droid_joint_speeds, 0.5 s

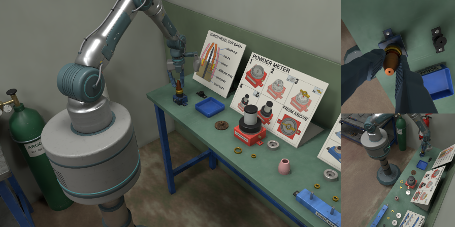R joints -16 56 90 0 33 150, 613 163 109, 1 0 -100, 71 -70 0, 24. Torso joints 411. Camera -317 -992 1006, 48 65 -59, 76 -64 -11

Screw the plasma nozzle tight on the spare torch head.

[0.00, -0.01, 0.04, 0.00, -0.04, 0.48, 1.00, 0.000]
